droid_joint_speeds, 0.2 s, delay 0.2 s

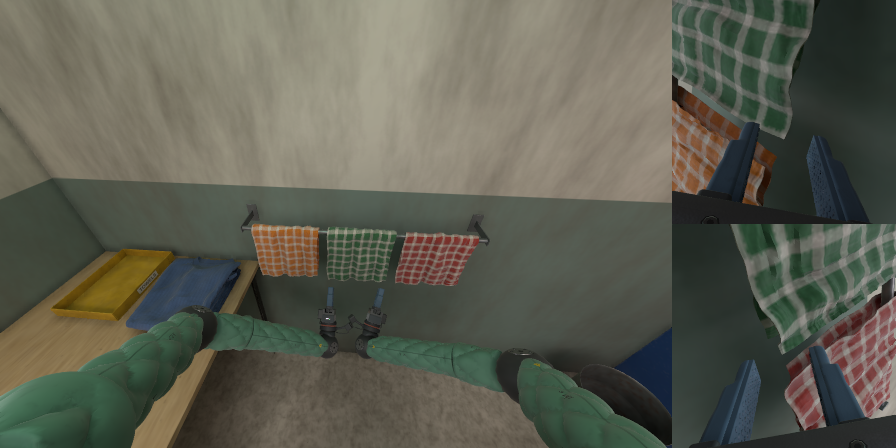R joints 46 19 -101 68 -71 -103 45, 805 -78 34, 79 -20 58, -60 -3 80, 39. L joints 47 24 -106 69 -75 -100 45, 796 123 21, 80 4 60, 60 3 -80, 38. Torso joints 847. Base. Head 8 35. Camera 152 13 823, 81 11 -58, 14 -99 0

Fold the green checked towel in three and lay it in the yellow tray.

[0.06, -0.01, 0.05, -0.03, 0.03, 0.09, 0.00, 0.64, 0.06, -0.01, 0.05, -0.05, 0.00, 0.07, 0.03, 0.65, 0.000, 0.000, 0.000, 0.00, 0.00, 0.00]
